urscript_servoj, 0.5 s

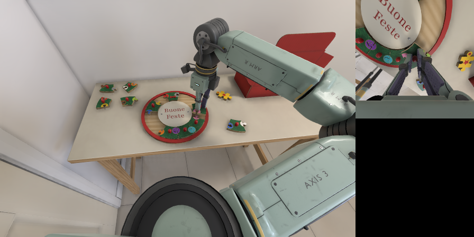R joints 69 103 -74 118 -71 97 -5, 627 -56 68, 0 0 -100, 83 -55 0, 11. Torso joints 568. Camera 232 4 471, 62 4 -78, 6 -100 0
servoj([1.2085, 1.7969, -1.2980, 2.0573, -1.2369, 1.7001, -0.0859])
rq_move(232)
set_torso([0.568])

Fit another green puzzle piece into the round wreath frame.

servoj([1.2153, 1.7981, -1.3421, 2.0715, -1.2631, 1.6611, -0.0983])
rq_move(237)
set_torso([0.567])
